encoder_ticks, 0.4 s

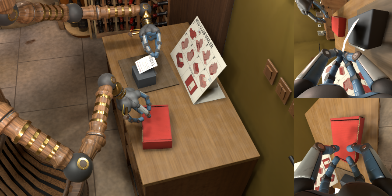R joints 32 59 -97 114 24 -91 -55, 690 -10 947, 57 -1 -82, -57 72 -41, 39, tips 0 -29 178, 29 0 179, 0 29 179, -30 0 179. L joints 57 56 -67 52 115 -88 -51, 762 395 959, 16 -89 -42, -75 17 -64, 0, tips 0 8 179, 15 0 178, 2 -9 178, -11 -1 181. Torso joints 413. Base. Camera 662 -1065 2329, 3 64 -77, 100 -4 0
2417,2720,947,3340,2321,1015,1421,39,0,-29,178,29,0,179,0,29,179,-30,0,179,2699,2681,1283,2635,3356,1047,1470,0,0,8,179,15,0,178,2,-9,178,-11,-1,181,413,0,0,2048

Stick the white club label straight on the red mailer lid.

2417,2720,947,3340,2321,1015,1421,40,0,-30,179,30,0,179,0,30,179,-30,0,179,2690,2669,1288,2700,3342,1067,1523,0,0,1,175,8,0,174,0,-1,174,1,0,173,413,0,0,2048
